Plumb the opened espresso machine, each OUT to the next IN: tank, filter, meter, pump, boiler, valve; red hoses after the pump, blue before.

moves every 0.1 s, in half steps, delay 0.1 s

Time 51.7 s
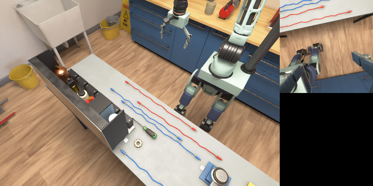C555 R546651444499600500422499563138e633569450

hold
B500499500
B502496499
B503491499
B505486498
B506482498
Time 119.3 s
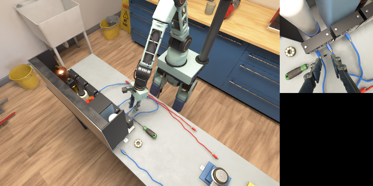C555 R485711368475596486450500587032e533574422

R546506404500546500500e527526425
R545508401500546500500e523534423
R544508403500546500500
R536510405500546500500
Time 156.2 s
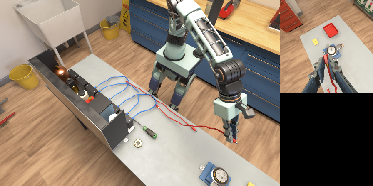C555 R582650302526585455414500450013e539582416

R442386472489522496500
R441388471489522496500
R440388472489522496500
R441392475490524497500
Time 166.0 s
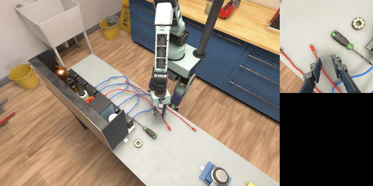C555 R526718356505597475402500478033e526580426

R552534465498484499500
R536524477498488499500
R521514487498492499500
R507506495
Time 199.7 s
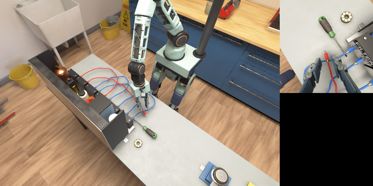C555 R500714373511597477412499452033e512580444

R503502499
hold
hold
R498508499502500501496
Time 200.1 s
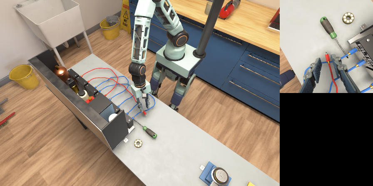C555 R501715372512596476413499451033e511581444

R498520499505498503500
R499534497507498504500
R499544497509500505500
R500544500507500504500
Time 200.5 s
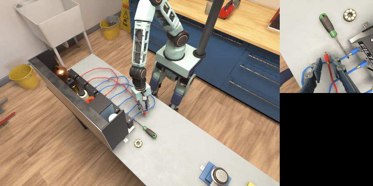C555 R501720372510598480413499451029e510583439

R500536500
R499524502
R500514500
R500508500
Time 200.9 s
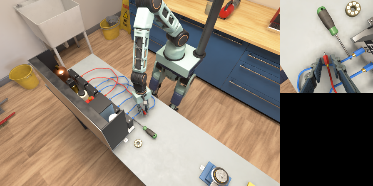C555 R501727372509598482413499450029e508587433

hold
hold
R500498500500500500472
hold
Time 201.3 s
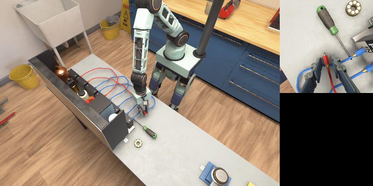C555 R501728372509598482413499450028e508587432

R500500500
hold
hold
hold
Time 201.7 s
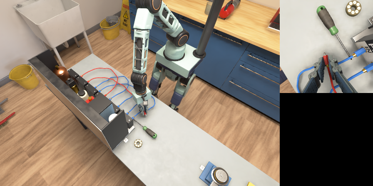C555 R501728372509598482413499451013e508587433

hold
hold
R500488500498500499500
R497474501497500498500
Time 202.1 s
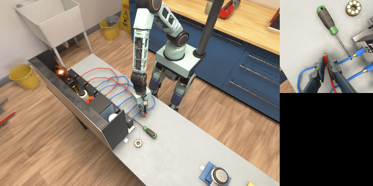C555 R501728372509598482413499450012e508587433

R491456508495502497500
R482444515493506496500
R467438529493514496500
R455442543496520495500
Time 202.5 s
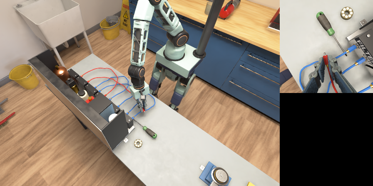C555 R498718374510597478412498453012e509583441

R440448556498524496500
R434454563500528500500
R430462566500532500500
R427466567500532500500
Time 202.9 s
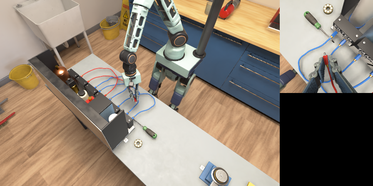C555 R485706387506596474404499472012e514577454

R424470567502532501500
R423474566502534501500
R421476565502534501500
R420478567501534498500
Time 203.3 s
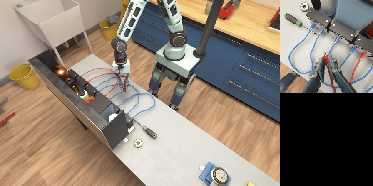C555 R468700401500596473400499497012e518574462

R420478567500534500500
R423478566502534501500
R422476568502536501500
R420478567502536501500
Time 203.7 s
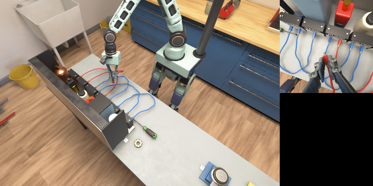C555 R451695416494596474402500522012e518574465

R420478567500534500500
R422480568500534500500
R423488566502532501500
R422498568502528501500
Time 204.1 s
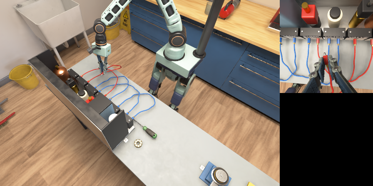C555 R434690431488596477412500547012e515576468

R425512566502524501500
R426522568501520503500
R429530568501518503500e452536528
R429534568499518502500
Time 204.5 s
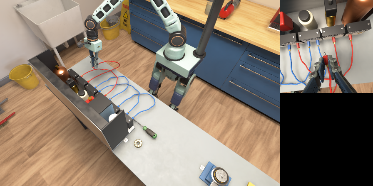C555 R418693446484597479421500561012e506581471

R428538569499516502500
R428538569502516501500
R433542565502514501500
R437548558502510501500
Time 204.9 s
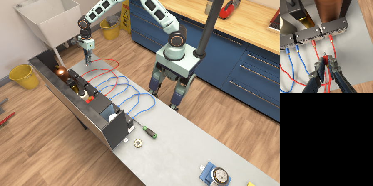C555 R402701461482597482429500570012e494592477

R443558551502502501500
R448566539
R454566515502494501500
R456560496502492501500
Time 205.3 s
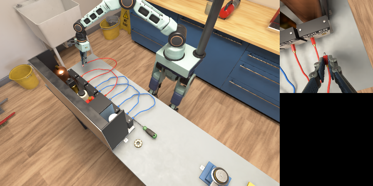C555 R390715471483597482430500571012e483606482

R460544477502494501500
R465530468502496501500
R471516470
R477508475502498501500
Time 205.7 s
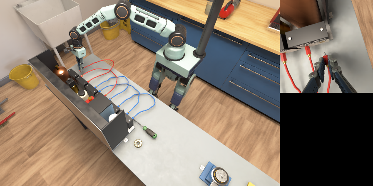C555 R382723466484597483427500568012e475620479

R485504482
R492502491
R496500495
hold
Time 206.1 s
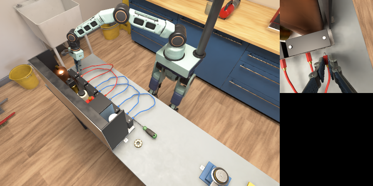C555 R379724463483597483426499568012e472624476

hold
hold
hold
R499500502
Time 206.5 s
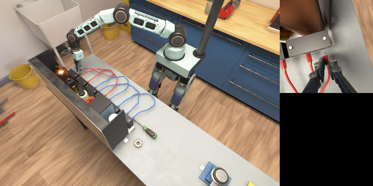C555 R379724462483597483426499568012e472624476

R495500501
R491500504
R491500504
R490498501
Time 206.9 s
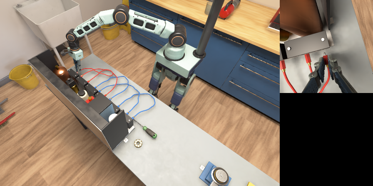C555 R378724463484597483426499568012e472626476

R492500498
R494500494
R494500494
R494498494
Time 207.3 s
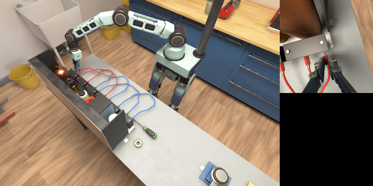C555 R376724462484597483426499568012e471628476

R494500494
R494500494
R500500500
hold
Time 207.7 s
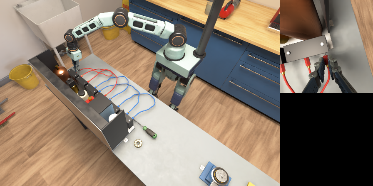C555 R376724462484597483426499568012e470629475

hold
hold
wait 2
R508502498494500506500
R515504497490500510500
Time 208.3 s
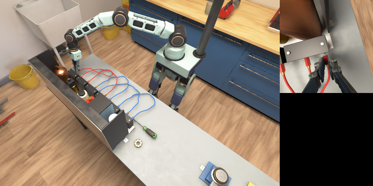C555 R376724462482597481426499568012e472626476

R510502494492498507500
R498500492
R489502487
R487500486499500502500
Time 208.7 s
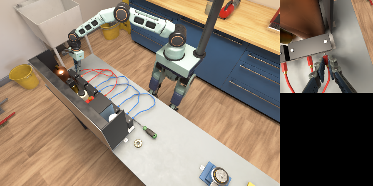C555 R377725461479595478426500567012e473624479

R484498479497500505500
R480496475494500506500
R475496472494500506500
R471496467
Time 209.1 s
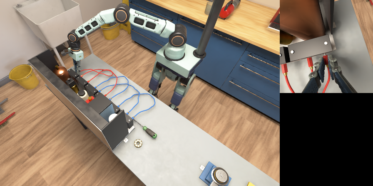C555 R377725460479595477426500567012e472625478

R468494463495500509500
R467494461
R470494464
R472496465
